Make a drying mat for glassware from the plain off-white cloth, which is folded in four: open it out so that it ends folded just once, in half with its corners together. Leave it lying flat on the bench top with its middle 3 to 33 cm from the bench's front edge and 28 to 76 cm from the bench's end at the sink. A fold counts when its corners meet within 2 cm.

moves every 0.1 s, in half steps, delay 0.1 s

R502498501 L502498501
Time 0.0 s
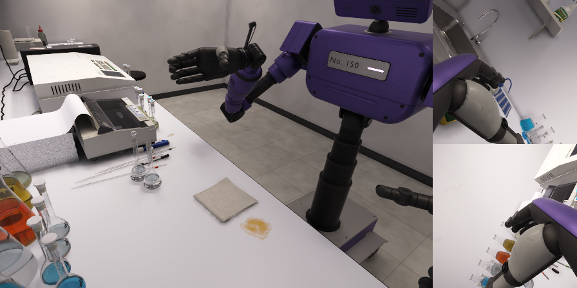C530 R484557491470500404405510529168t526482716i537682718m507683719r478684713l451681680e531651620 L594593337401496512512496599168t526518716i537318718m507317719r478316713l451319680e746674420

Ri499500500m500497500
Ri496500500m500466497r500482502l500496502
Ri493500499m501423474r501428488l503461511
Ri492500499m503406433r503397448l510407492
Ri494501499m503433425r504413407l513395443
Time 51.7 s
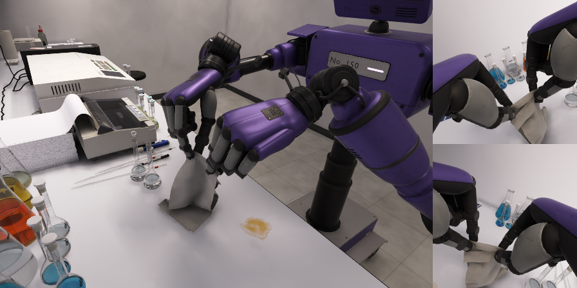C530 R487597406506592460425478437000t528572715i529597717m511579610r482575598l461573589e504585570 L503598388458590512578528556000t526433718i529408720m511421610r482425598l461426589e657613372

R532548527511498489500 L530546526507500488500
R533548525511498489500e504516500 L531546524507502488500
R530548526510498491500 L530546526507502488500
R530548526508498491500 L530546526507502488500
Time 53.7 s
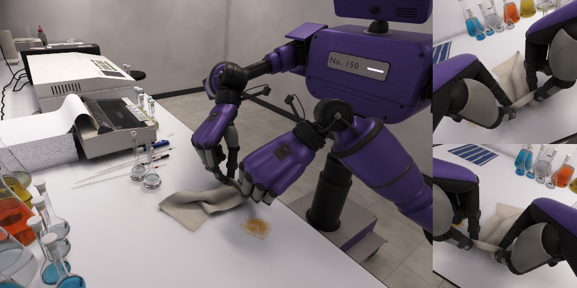C530 R513634428529594480424509435000t527572715i529597717m511579610r482575598l461573589e505603581 L529634410483594529581497558000t526433718i529408720m511421610r482425598l461426589e668629375

hold
hold
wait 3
R498480499499500502500 L498482499499500502500e490488498
R492462494498500504500 L493462495498500504500
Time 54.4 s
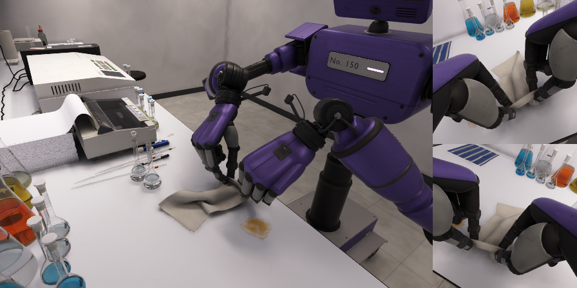C530 R513634428529594480425510435000t527572715i529597717m511579610r482575598l461573589e505603581 L529634410483594529581497558000t526433718i529408720m511421610r482425598l461426589e668629375

R488442488496500505500 L488442488496500505500
R485432485496500505500 L483432484495502507500
R479430482495500507500e497464477 L477426482495502507500
R476428481494500508500 L477428482495500507500
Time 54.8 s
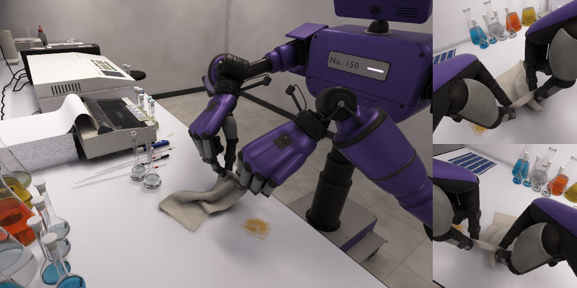C530 R510623425527594478424506435000t527572715i529597717m511579610r482575598l461573589e504597578 L525623407479594527581501558000t526433718i529408720m511421610r482425598l461426589e664624373

R474428480494500508500 L476430481496500509500
R473430477493502506500 L474430478495500511500
R472432475492502508500 L472432473493498510500
R472436475492500508500 L471432472493498510500
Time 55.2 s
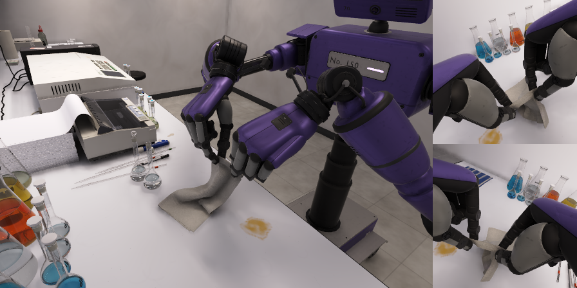C530 R503607420522594474424500435000t527572715i529597717m511579610r482575598l461573589e504588574 L519608402475594524582507557000t526433718i529408720m511421610r482425598l461426589e658615372

R468434473492500509500e504470476 L468434473493498510500
R465436470492502509500e505466474 L465436470493500510500
R466438468490502509500 L463440469495500511500
R463442469490502509500 L464442467495498511500
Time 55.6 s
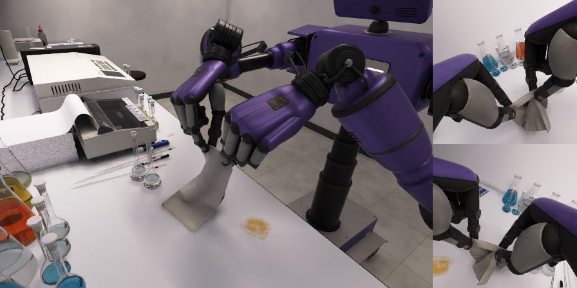C530 R495594413517594471425493434000t527572715i529597717m511579610r482575598l461573589e504579569 L511594395470593520581514557000t526433718i529408720m511421610r482425598l461426589e653607372

R461446468492502509500 L462446466495498511500
R460446466492502508500 L460446466493498510500e478470506
R458450465491502507500 L459450463493498510500e478470506
R457454464490502509500 L457454464495498513500e476478510
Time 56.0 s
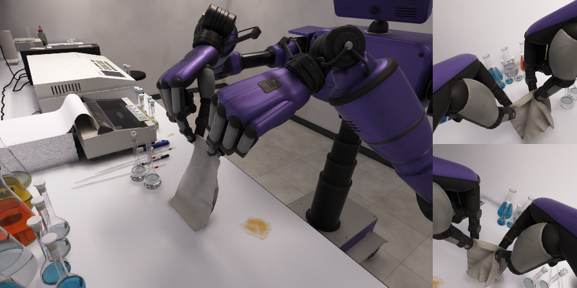C530 R486582405513594468426488434000t527572715i529597717m511579610r482575598l461573589e506571563 L502582387466593517581519556000t526433718i529408720m511421610r482425598l461426589e647598372

R459462468492504509500 L459464468495496511500e477486512
R465466470490504509500 L466468468495496511500
R473474476 L472474473496498509500
R476480481493504506500 L477478482496498509500
